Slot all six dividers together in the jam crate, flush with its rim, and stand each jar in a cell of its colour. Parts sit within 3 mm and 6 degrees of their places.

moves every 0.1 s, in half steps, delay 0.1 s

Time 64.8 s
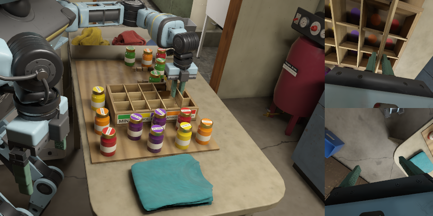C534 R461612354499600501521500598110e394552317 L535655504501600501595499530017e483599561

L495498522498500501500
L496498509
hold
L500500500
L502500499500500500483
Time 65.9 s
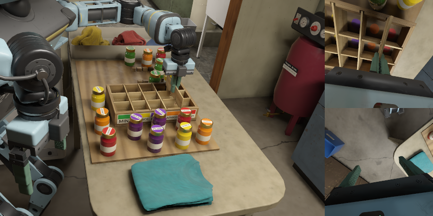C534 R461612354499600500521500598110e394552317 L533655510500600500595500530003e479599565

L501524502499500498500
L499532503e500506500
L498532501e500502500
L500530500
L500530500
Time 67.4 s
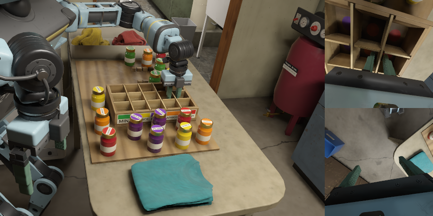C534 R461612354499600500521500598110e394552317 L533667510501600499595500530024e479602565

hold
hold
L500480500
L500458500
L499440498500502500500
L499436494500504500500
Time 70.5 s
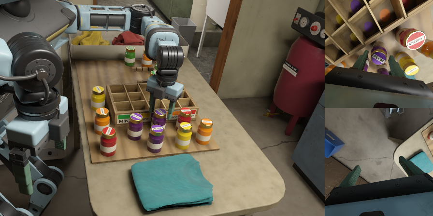C534 R461612354499600501521500598110e394552317 L520656469500600501589500454058e494598542

L500500500500500500476
L500500500
L500500500
hold
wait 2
L500482500
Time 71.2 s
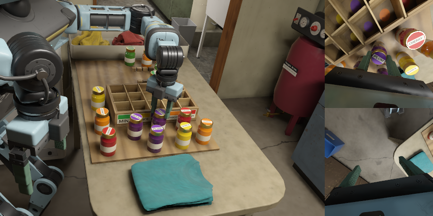C534 R461612354499600500521500598110e394552317 L520656469500600501589500454042e494598542

L500460500
L499434503
L498418508
L494416525
L490428544
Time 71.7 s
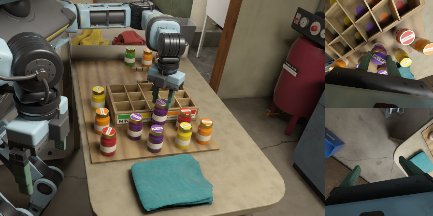C534 R461612354499600500521500598110e394552317 L520643470500600500589500454042e494593542

L483454567e468478562
L479476584
L476490595
L476498597
L476500597
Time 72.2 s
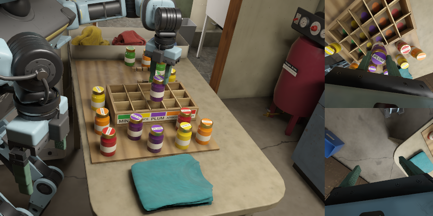C534 R461612354499600501521500598110e394552317 L515632489500600500589500454042e484589558

L476500597
L477506592498500501500
L480514581
L487522555
L494526528
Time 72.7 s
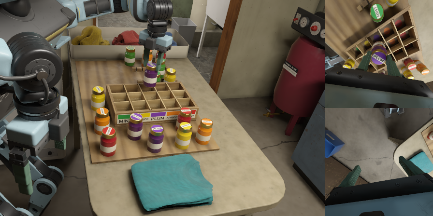C534 R461612354500600501521500598110e394552317 L508634514500600499589500454042e466593577

L498516508
hold
hold
L500520500502500499500
L500542500
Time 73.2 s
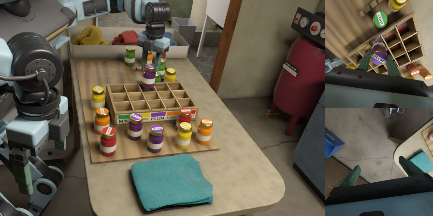C534 R461612354499600501521500598110e394552317 L508637517499600500589500454042e463594579

L500554500502500499500e496506505
L500556500
L499546498
L497536499
L498522501
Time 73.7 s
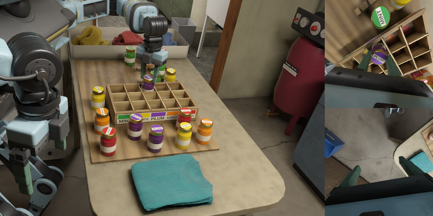C534 R461612354499600500521500598110e394552317 L507651517500600501589500454042e463597580

L500512500500500500510
L500504500500500500509
L500502500
hold
hold
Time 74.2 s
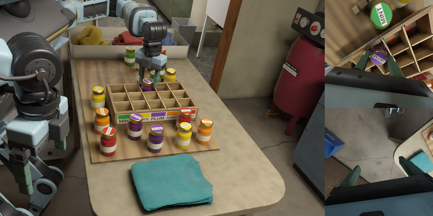C534 R461612354499600500521500598110e394552317 L507654517500600501589500454051e462598580

hold
L500480500
L501462502500500500507
L501462506
L505470516
L513482539
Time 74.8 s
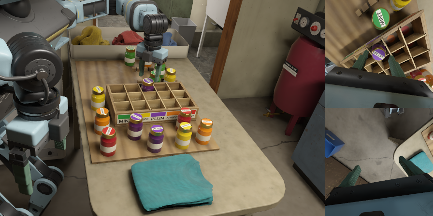C534 R461612354499600500521500598110e394552317 L508647518501600501589500454058e462596580

L521492564
L525500578
L525506578500502500500
L520514558
L513518536500500500500
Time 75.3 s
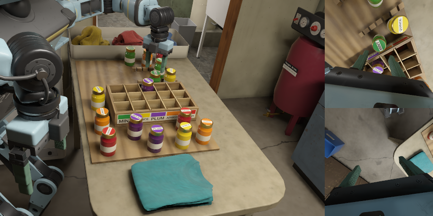C534 R461612354500600500521500598110e394552317 L513646536500600501588500453058e454597585

L505512516
L500504504
hold
L500500500
L500504500
L500518500
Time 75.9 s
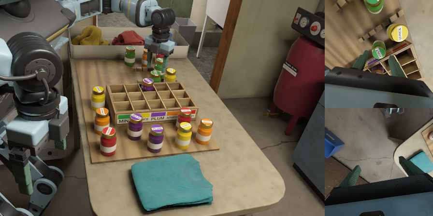C534 R461612354499600500521500598110e394552317 L514649539500600501588500453058e453597585

L500534500
L500534500
L500526500
L500512500
hold
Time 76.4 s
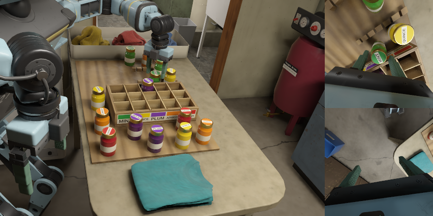C534 R461612354499600500521500598110e394552317 L514656539500600501588500453058e452598585

L500500500
L500500500500498500476
hold
hold
hold
hold
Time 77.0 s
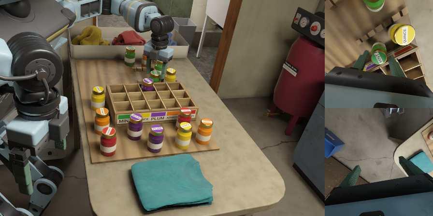C534 R461612354499600500521500598110e394552317 L514656539500600501589500454058e452599586

hold
hold
hold
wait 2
L500480500
L500454500
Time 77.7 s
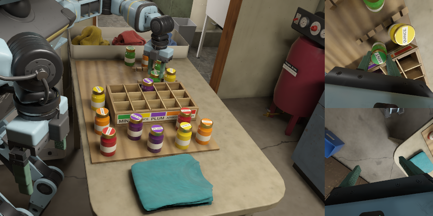C534 R461612354499600500521500598110e394552317 L514656539500600501589501454042e452599586

L500424500
L498408497e506480499
L493410481e513478494
L484422458e521482492
L469444432e530486484
